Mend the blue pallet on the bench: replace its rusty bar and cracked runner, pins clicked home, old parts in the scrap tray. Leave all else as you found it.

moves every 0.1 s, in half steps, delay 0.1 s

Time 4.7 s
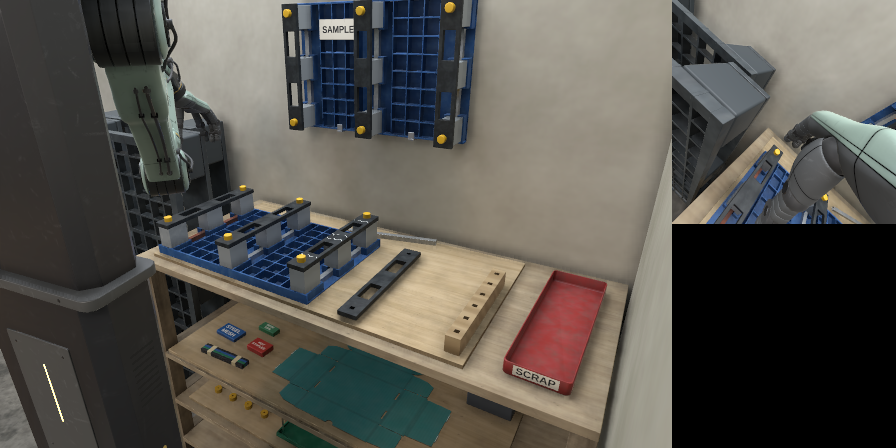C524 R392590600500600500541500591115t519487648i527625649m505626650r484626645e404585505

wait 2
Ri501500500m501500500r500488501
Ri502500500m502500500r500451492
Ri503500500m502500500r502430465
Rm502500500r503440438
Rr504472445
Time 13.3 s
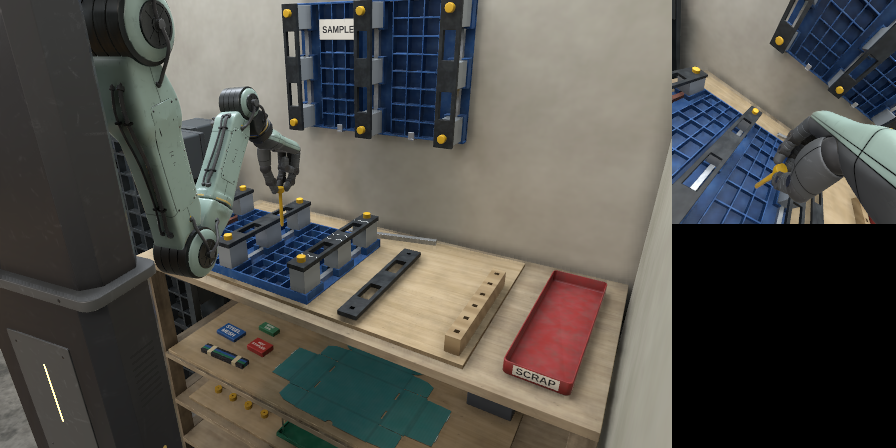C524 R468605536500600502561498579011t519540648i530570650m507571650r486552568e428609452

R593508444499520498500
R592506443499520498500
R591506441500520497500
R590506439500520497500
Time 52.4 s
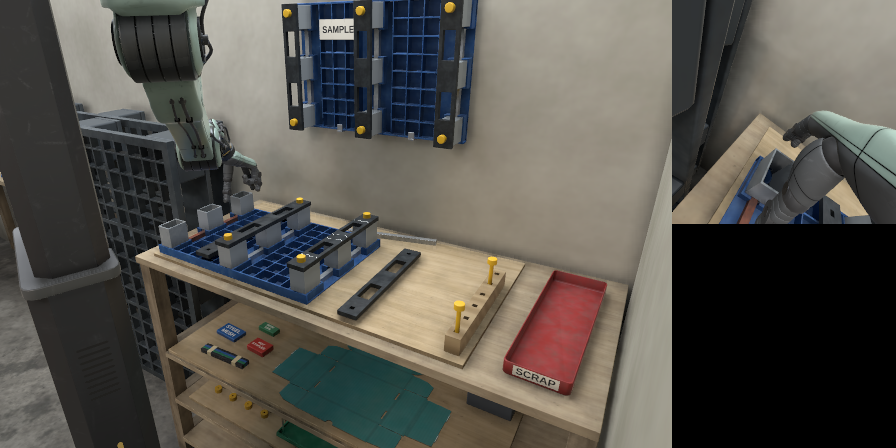C524 R417643631500600500555500583115t519487648i531625649m508625650r487548579e421575519

R500518500
hold
R500498500
hold
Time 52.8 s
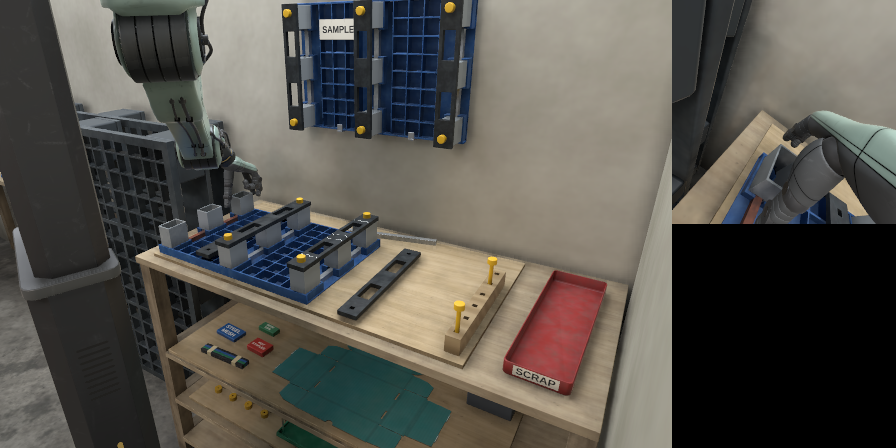C524 R417646631500600500555500583115t519487648i531625649m508625650r487548579e421574520

Rt500506501i500498500m500499499
Rt500509501i500495501m500495500
R500498500t500511501i500492501m500492500
Rt500511500i500491500m500490500
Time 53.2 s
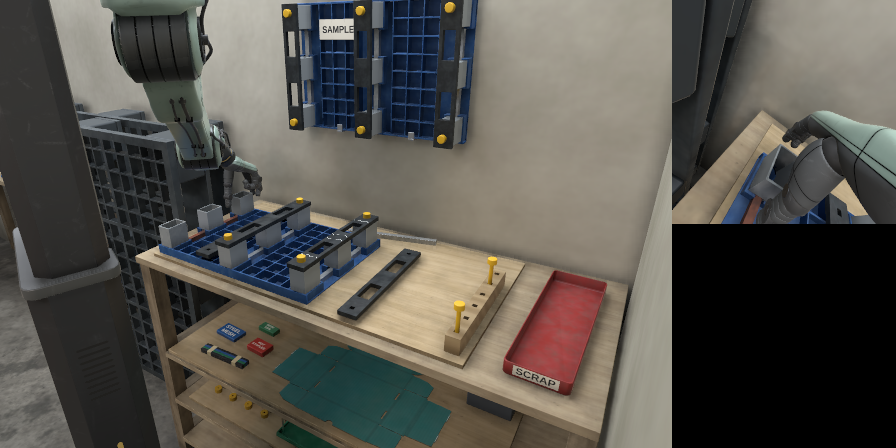C524 R417646631500600500555500583105t520496649i531620650m508621650r487548579e421574519

R500500500t500511500i500490500m500489500
Rt500511500i500490500m500489500
Rt500511500i500490500m500489500
Rt500511500i500489500m500489500
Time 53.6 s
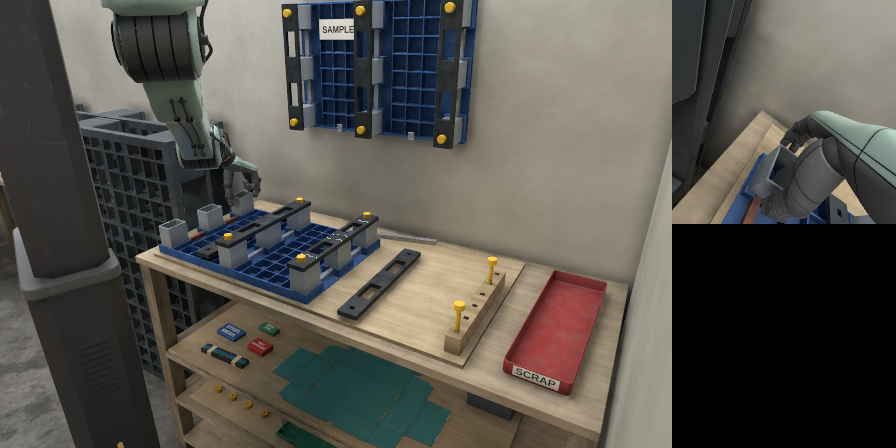C524 R417646631500600500555500583078t520510649i531606650m508607650r487548579e421574519

Rt500511500i500490500m500489500
Rt500509500i500490500m500489500
Rt500497500i500489500m500489500
R502500501t500504499i500498499m500498499
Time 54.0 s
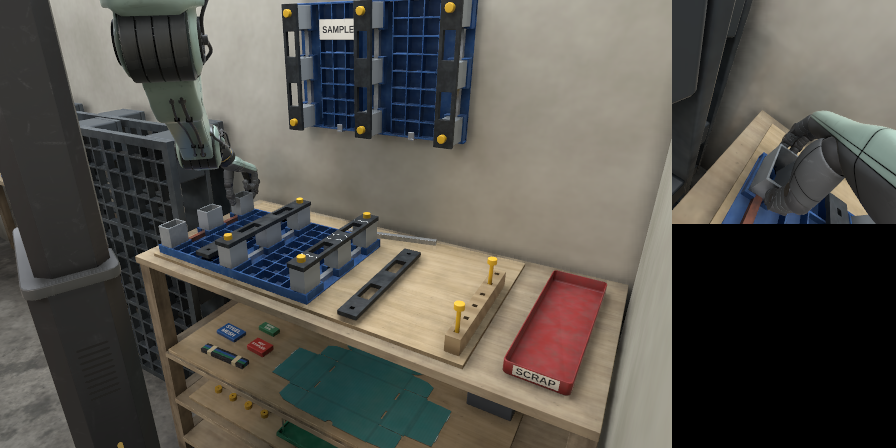C524 R417646631500600500555500583061t520516649i531596650m508596650r487548579e421574519

Rt501520497i499493499m500493498r500500497
Rt502537493i499489498m499488496r500500496
Rt503539492i498485498m499485496
Rt503540490i498481497m499480495r500500497
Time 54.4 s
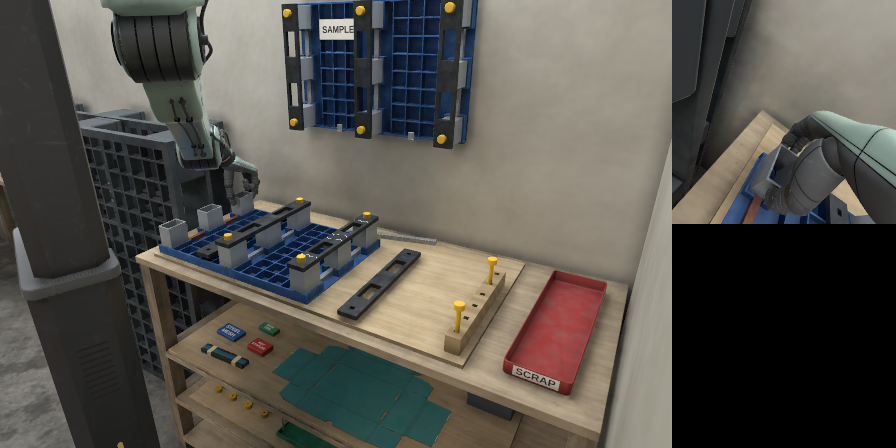C524 R417646631500600500555500583059t520517649i531595650m508595650r487548576e421574519

R502498501i499480497r500500497
R502488501i499480497r500500497
R500476500r500501497
R500462500r500501497
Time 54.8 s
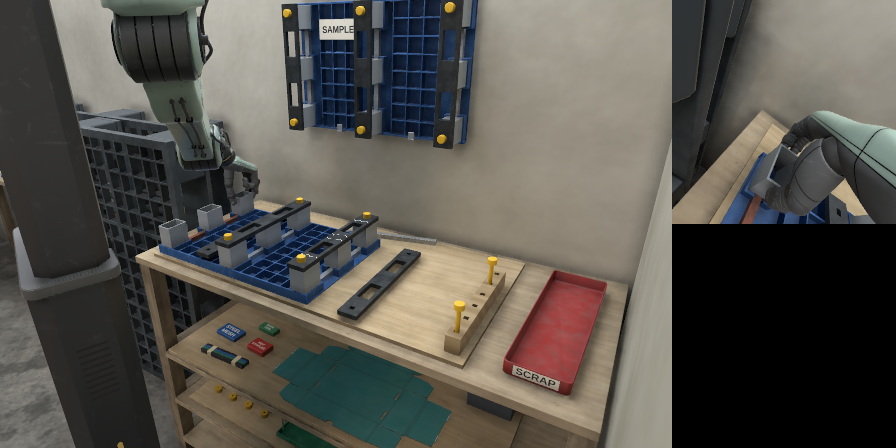C524 R417646630500600500555500584058t520518649i531595650m508595650r487548573e421575519

R503454499
R510456489r500501497
R520462475
R531484456t503537491r500501498
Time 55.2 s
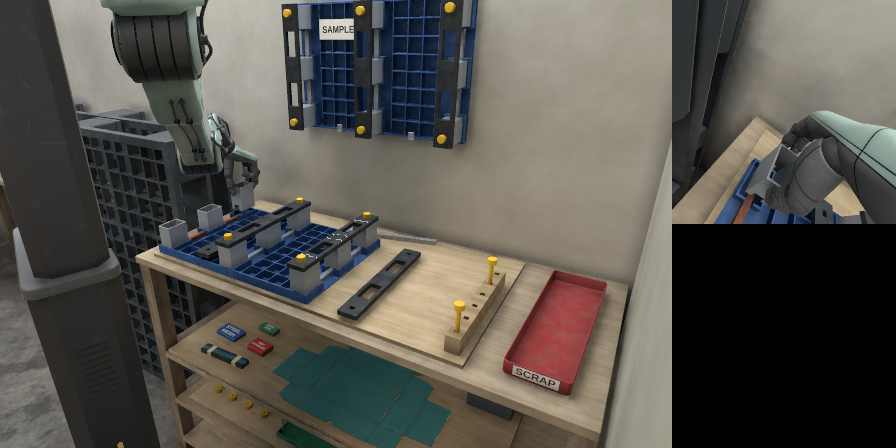C524 R419635628500600501555500583058t520518649i531595650m508595650r487550569e422580515

R544498444
R549504437i498481497m500481495r500502499
R549502437
R540510449
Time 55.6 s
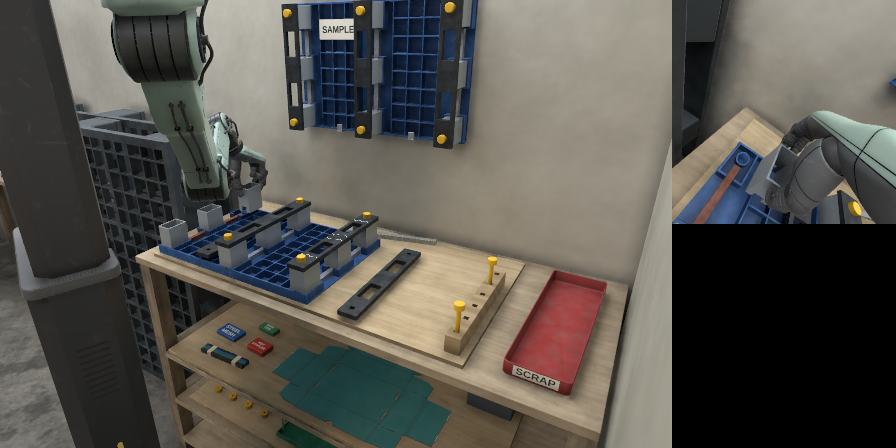C524 R428635617500600501555499584058t520518649i531595650m508595650r486552568e426590506

R525522467
R513530483
R504532495
R501522498
